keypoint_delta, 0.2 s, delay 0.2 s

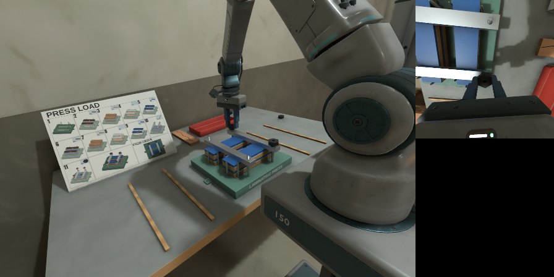R 72 283 731, 0 100 -1, -72 0 69, 30. Base. Camera 404, -4 42 91, 99 10 0

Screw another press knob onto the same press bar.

R500505500487499507513499493 B500500500
